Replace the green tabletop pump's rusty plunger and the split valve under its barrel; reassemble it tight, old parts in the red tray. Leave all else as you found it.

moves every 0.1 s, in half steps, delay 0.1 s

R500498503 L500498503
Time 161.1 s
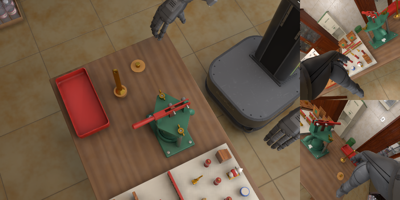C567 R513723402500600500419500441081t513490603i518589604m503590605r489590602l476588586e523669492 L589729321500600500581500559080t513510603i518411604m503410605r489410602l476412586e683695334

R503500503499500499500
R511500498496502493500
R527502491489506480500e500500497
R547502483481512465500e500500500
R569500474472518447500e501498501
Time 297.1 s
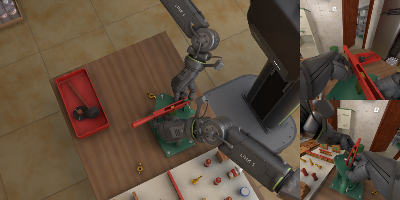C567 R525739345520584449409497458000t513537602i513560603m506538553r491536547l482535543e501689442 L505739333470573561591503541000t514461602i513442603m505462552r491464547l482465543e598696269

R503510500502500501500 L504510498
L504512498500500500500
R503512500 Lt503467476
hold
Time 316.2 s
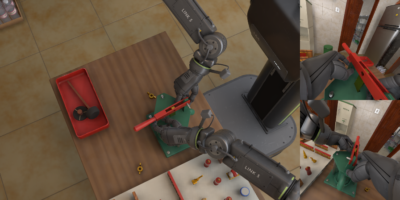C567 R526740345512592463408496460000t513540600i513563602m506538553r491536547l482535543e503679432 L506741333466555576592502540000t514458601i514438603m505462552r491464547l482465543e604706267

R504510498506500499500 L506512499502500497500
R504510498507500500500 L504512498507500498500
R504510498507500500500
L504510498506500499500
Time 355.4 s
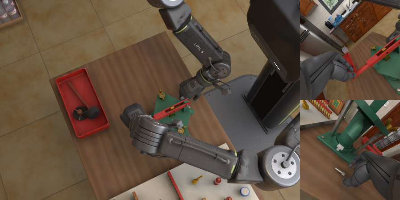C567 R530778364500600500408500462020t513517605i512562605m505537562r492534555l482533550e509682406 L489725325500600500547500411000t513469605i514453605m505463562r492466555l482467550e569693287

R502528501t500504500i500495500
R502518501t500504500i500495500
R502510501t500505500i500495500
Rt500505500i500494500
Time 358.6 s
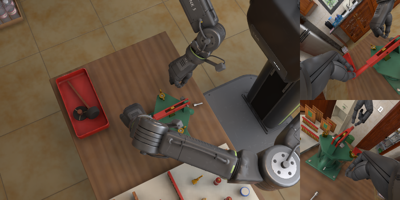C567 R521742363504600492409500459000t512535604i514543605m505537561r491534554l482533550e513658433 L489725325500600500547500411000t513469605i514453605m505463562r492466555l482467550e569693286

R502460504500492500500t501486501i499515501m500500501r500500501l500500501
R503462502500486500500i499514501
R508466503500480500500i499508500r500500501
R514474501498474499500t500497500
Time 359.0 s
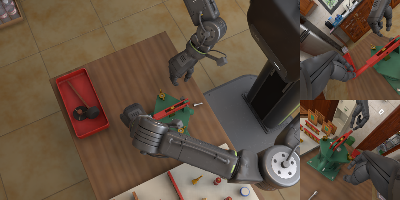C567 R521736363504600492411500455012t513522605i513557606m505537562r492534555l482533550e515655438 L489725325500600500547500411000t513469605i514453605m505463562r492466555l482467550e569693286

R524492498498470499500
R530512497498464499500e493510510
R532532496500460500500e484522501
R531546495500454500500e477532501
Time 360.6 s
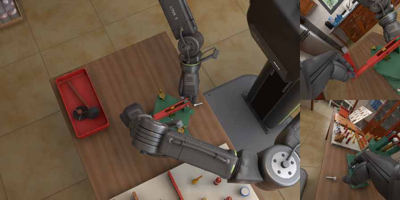C567 R533765362511599500491501400015t513520605i513558605m505537562r492534555l482533550e505674439 L489725325500600500547500412000t513469605i514453605m505463562r492466555l482467550e569693286

R509552501498458499500
R509544501498464499500
R506534502498474499500
R506526502500482500500
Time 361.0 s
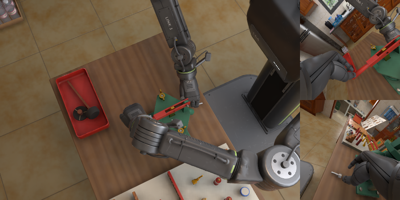C567 R534773362512599502515500401015t513520605i513558605m505537562r492534555l482533550e504677433 L489725325500600500547500411000t513469605i514453605m505463562r492466555l482467550e569693286

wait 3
R502500501500500500500
hold
hold
R502508501
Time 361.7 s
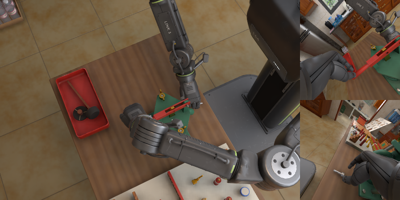C567 R535776362512599503521500402015t513520605i513558605m505537562r492534555l482533550e504678430 L489725325500600500547500411000t513469605i514453605m505463562r492466555l482467550e569693286

R502520501
R503530500
R504534501
R504528501
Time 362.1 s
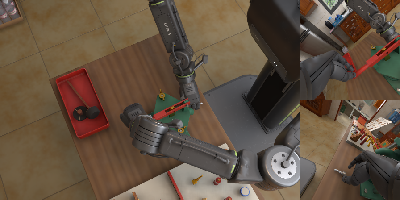C567 R535779362512599503521500402015t513520605i513558605m505537562r492534555l482533550e503681430 L489725325500600500547500412000t513469605i514453605m505463562r492466555l482467550e569693286

R503520502
R503512502
hold
hold
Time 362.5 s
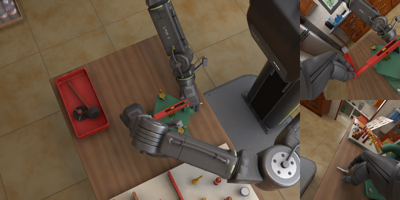C567 R535783362512599503521500402015t513520605i513558605m505537562r492534555l482533550e502686430 L489725325500600500547500411000t513469605i514453605m505463562r492466555l482467550e569693286

hold
Rt500503500
Rt500507500i500496500
hold
R503498500t500506500i500496500
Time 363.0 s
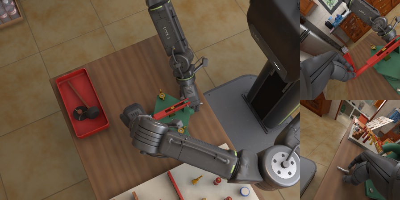C567 R535783362512599503521500402012t513523605i513557605m505537562r492534555l482533550e502686430 L489725325500600500547500412000t513469605i514453605m505463562r492466555l482467550e569693286

Rt500505500i501496500
Rt500505500i501496500
R502498501t499505500i500496500
Rt500503499i500498499
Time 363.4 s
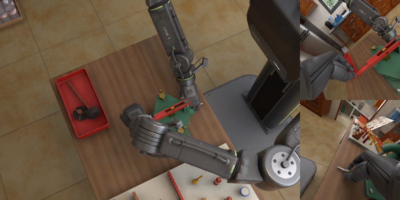C567 R535783362512599503521500402003t513529605i513553605m505537562r492534555l482533550e502686430 L489725325500600500547500411000t513469605i514453605m505463562r492466555l482467550e569693286

Rt501507497i501493498m500500499r500500499l500500498
Rt502511495i502490496m500500497r500500497
Rt501510496i501490497l501500498
Rt501510497i501490497m500500497r500500498l501500498
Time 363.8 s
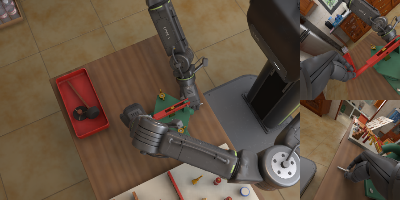C567 R535783362512599503521500402001t513531604i513552605m505537561r492534554l482533549e502686430 L489725325500600500547500411000t513469605i514453605m505463562r492466555l482467550e569693286

Rm500500497r500500498
Rr500500498l500500498
R502492501t501514495i502486495m500500497r500500498l500500498
R502482501t501515494i502484494r500500498
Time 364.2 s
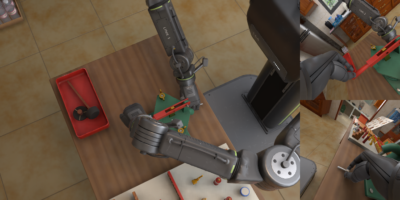C567 R535783362512599503521500402001t513531604i513552605m505537557r492534552l482533547e502686430 L489725325500600500547500411000t513469605i514453605m505463562r492466555l482467550e569693286

R499470504500504500500i503484494m500500498r500500498l500501498
R493460510500512497500m500500498r500501498
R483452520500522497500
R472444534498532496500
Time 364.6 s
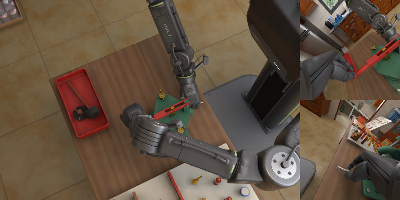C567 R535779363512599502519500402000t513531604i513552605m505537554r492534549l482534544e502683432 L489725325500600500547500411000t513469605i514453605m505463562r492466555l482467550e569693286

R463438544498538496500m500501499r500501499l500501499
R456432550496542495500
R452430549498544493500
R447428548498546493500e535460598
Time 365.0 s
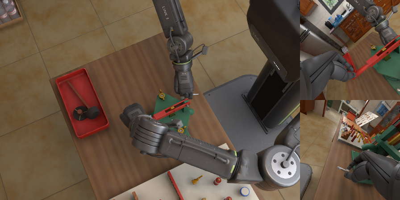C567 R529769369514599498499498400001t513532604i514552605m505538553r492535548l482535543e504677445 L489725325500600500547500411000t513469605i514453605m505463562r492466555l482467550e569693286

R447428545499546494500r500501499e538472597
R447428543499546494500e541482597
R446426537499546494500e541490587
R444424529499546494500e538498577
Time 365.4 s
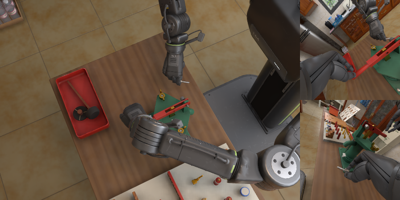C567 R520757376517598492473497404001t513532604i514552605m505538553r492536547l482535543e511671462 L489725325500600500547500411000t513469605i514453605m505463562r492466555l482467550e569693286

R445422514498546496500e528508560
R447420498498546496500e516514539
R452424477498546496500e500512510 L503504500
R460430456498546493500e484508478 L503512500
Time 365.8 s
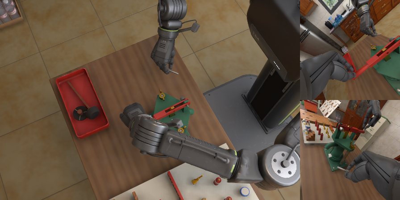C567 R511745379517598487448497415001t513532604i514552605m505538553r492536547l482535543e516672474 L489725325500600500547500411000t513469605i514453605m505463562r492466555l482467550e569693287

R473442436496546495500e471504449 L503518500
R485452419496546495500e463492421 L503518500
R498464412496546495500e467478399 L503516500
R507472406496546495500 L503512500
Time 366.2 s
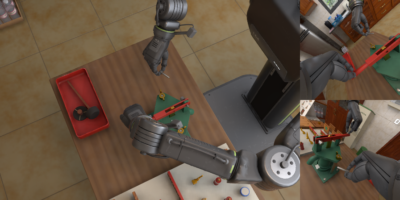C567 R505735370516597481427499431001t513532604i514552605m505538553r492536547l482535543e513672468 L489727325500600500547500411000t513469605i514453605m505463562r492466555l482467550e569694286

R514482409496544495500 L503510500
R517490419497538498500 L504508501
R520496435497530498500
R517498453498520499500t502515495 L502504501
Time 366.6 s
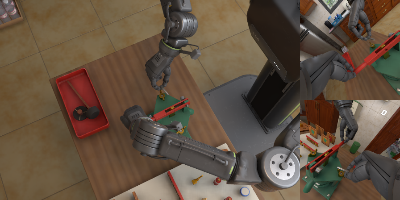C567 R506731355514596476413501451001t513532604i514552605m505538553r492536547l482535543e509668450 L489729325500600500547500412000t513469605i514453605m505463562r492466555l482467550e569695286

R514498471498512499500
L502502501
hold
hold
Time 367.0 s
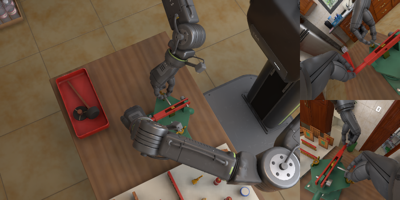C567 R508731349512596475408501460001t513532604i514552605m505538553r492536547l482535543e508666441 L489729325500600500547500412000t512469605i514452605m505463562r492466555l482467550e569695286

Lt500500499
hold
hold
hold
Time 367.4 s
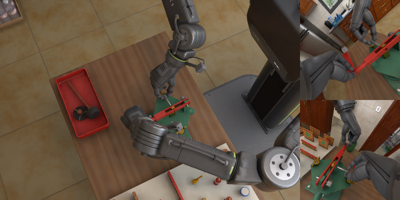C567 R508731349512596474408501460001t513532604i514552605m505538553r492536547l482535543e508666441 L489729325500600500547500412000t512469604i514452605m505463562r492466555l482467550e569695286

Li500502500
R502498501500504500500 Lt501493498i501507498m500500499r500500499l500500499
R503496502496510499500 Lm500500498r500500498l500500498
R506496502496514499500 Lm500500497
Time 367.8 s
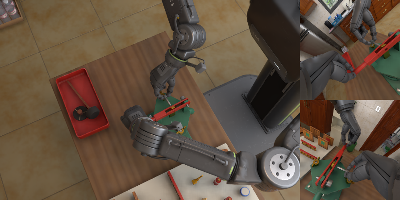C567 R508731349512596474408501461001t513532604i514552605m505538553r492536547l482535543e508666441 L489729325500600500547500412000t513468604i514454605m506463562r492466555l482467549e569695286

Li501506498r500500498l500500498
R506498499498506499500 Lm500500498
R504500495 Lm500500498r500499498l500499499
R505500494 Ll500499499
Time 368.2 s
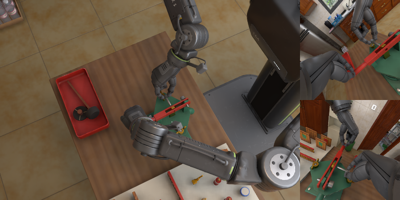C567 R509730349511595471406501466001t513532604i514552605m505538553r492536547l482535543e508666440 L489729325500600500547500412000t513467603i514455605m506463559r492467553l482467547e569695286

R505500494e501498488
R505500494e501494491 Lr500499499l500500499
R505500496
R507500498 Lm500500499
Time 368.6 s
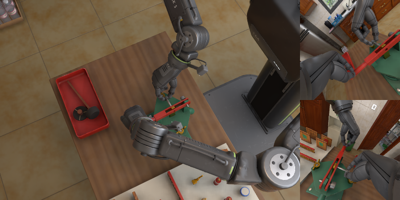C567 R509731348511595471406501466001t513532604i514552605m505538553r492536547l482535543e508666438 L489729325500600500547500412000t513467603i514455605m506463557r492465551l482466546e569695286

Rt503515494
R507498500 Lr500500499
hold
hold
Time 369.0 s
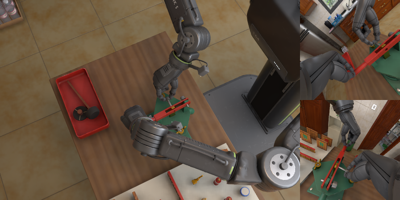C567 R510731347511595471406501466001t514532604i514552605m505538553r492536547l482535543e509665438 L489729325500600500547500412000t513467603i514455605m506463557r492465550l482466546e569695286

R501500498
hold
R501500496
R502498497
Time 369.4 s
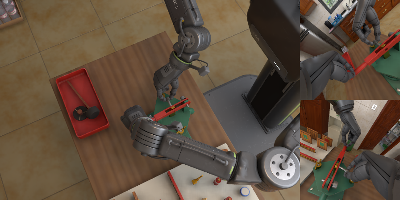C567 R510731347511595471406501466001t515532604i514552605m505538553r492536547l482535543e509665437 L489729325500600500547500412000t513467603i514455605m506463557r492465550l482466546e569695286

R504498495
R505498494
R506500492
R505500489 Lm500500499l500499499
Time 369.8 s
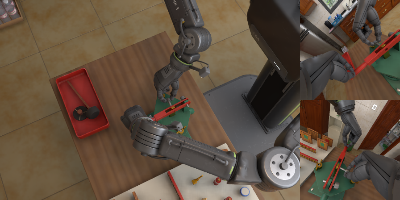C567 R510731346511595471406501466001t514532604i514552605m505538553r492536547l482535543e509665437 L489729325500600500547500412000t513467603i514455605m506463557r492465550l482466546e569695286

R505500489t500514495
R507498488
R508498489
R508498489
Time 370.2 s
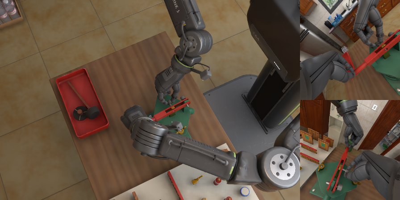C567 R511731344511595472406501466001t514531604i514552605m505538553r492536547l482535543e509665434 L489729325500600500547500412000t513467603i514455605m506463556r492465550l482465545e569695286

R508500489
R507500490
R505500494
hold
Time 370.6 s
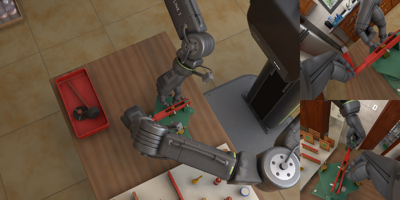C567 R512731342511595472406501466001t513531604i514552605m505538553r492536547l482535543e509665432 L489729325500600500547500412000t513467603i514456605m506463556r492465550l482465545e569695286

hold
hold
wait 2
R503500500
hold
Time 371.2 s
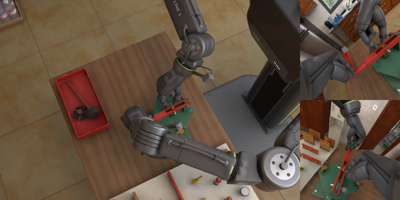C567 R512731342511595471406501466001t513531604i514552605m505538553r492536547l482535543e509665432 L489729325500600500547500412000t513467603i514456605m506463556r492465550l482465545e569695286

hold
hold
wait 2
R503498500t501507497i501492497
Rt500499500i500499500
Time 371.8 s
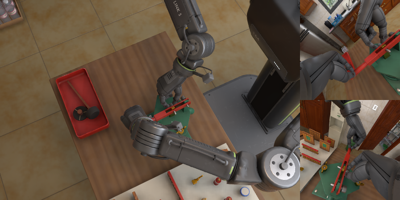C567 R512731342511595471406501466001t513531604i514552605m505538553r492536547l482535543e509665432 L489729325500600500547500412000t513467603i514456605m506463556r492465550l482465545e569695286

Ri500501500
R502498501t500498500i500501500
Rt500498500i500501500
R500498503t501497500i500502500
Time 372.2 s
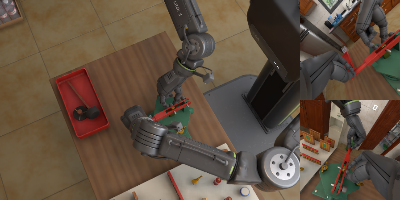C567 R512731342511595471406501466004t512530604i513554605m505538553r492536547l482535543e509665431 L489729325500600500547500412000t513467603i514456605m506463556r492465550l482465545e569695286

R496500512500494500500t501487500i500508500m500499503r500498502l500500501
R492502524500488500500t501484500i500508500m500499506r500497503l501498503
R493502537499484502500i499505500m500498506r500500504l500498504
R499502542499482502500t499496500i499501500m500500505r500500504l500499502e497506555
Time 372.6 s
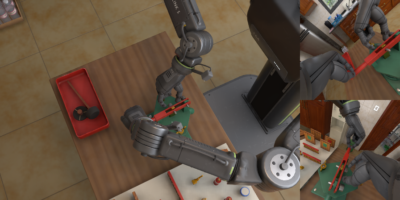C567 R512731344512595472407501463020t513517604i513562605m505537557r492534549l482534545e508666434 L489729325500600500547500412000t513467603i514456605m506463556r492465550l482465545e569695286

R508502536499482502500t500501500m500500504l500500501e501502543
R515502523500486500500l500500501
R513500512t500502500r500500502
R509500504500496500500l500500501
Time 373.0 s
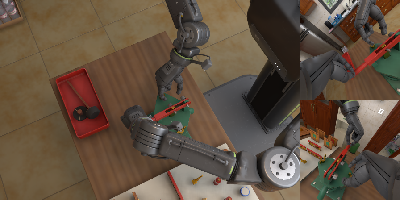C567 R513731349514595472411500454021t513516604i512562605m506537562r492534553l482533547e508666442 L489729325500600500547500412000t513467603i514456605m506463556r492465550l482465545e569695286

Rr500500502l501500503
hold
hold
hold
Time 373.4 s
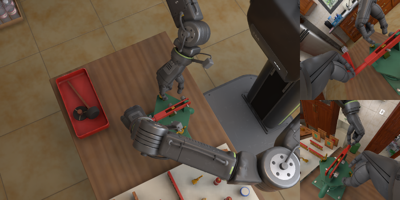C567 R513731350515595473412500453020t513517604i512562605m506537562r492534555l482533550e508666442 L489729325500600500547500412000t513467603i514456605m506463556r492465550l482465545e569695286

hold
hold
hold
hold
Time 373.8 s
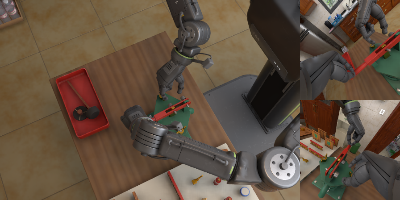C567 R513731350515595473412500453020t513517604i512562605m506537562r492534555l482533550e508666442 L489729325500600500547500412000t513467603i514456605m506463556r492465550l482465545e569695286

hold
hold
hold
hold
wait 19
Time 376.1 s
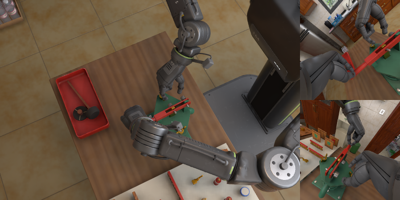C567 R513731350515595473412500453020t513517604i512562605m506537562r492534555l482533550e508666442 L489729325500600500547500412000t513467603i514456605m506463556r492465550l482465545e569695286

hold
hold
hold
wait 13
L502500501
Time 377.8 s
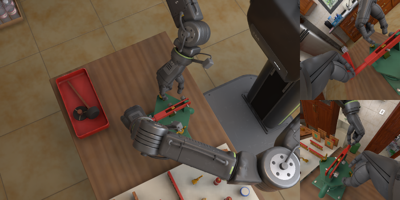C567 R513731350515595473412500453020t513517604i512562605m506537562r492534555l482533550e508666442 L489729325500600500547500412000t513467603i514456605m506463556r492465550l482465545e569695286

hold
hold
R502498501
L502498501
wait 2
Lt500495499i501505498m500500499r499500499
Lt500494498m500500498r499499498l500500499
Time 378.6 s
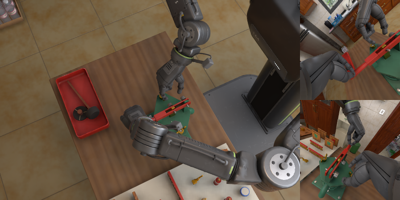C567 R513731350515595473412500453020t513517604i512562605m506537562r492534555l482533550e508666442 L489729325500600500547500412000t513466603i514456604m506463556r492465550l482465545e569695286

R504500498 Lt501496498i501504498m500500499r500500499
R508500489 Lt500504500i500496500m500500502r500500502l500500501
R513500482 Lt500513501i499486501m500500504r500501503l500501503
R513498482 Lt499517501i498483501m500502505r500501506l501502505
